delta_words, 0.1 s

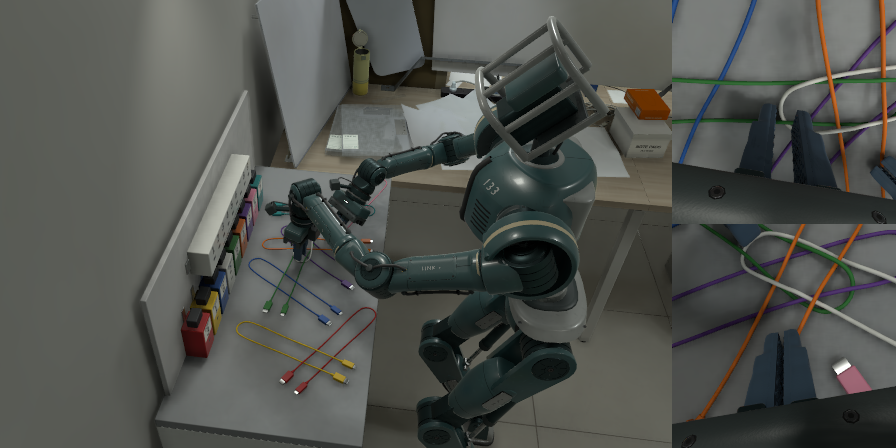R 4 1154 1289, -53 75 -41, -60 1 80, 3. L -74 1140 1206, -8 100 5, 45 -1 89, 15. Base. Camera 1175, 1 65 76, 100 -2 0

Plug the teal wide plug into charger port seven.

R right 0 open 4 L left 2 down 13 cw 1 B500500500
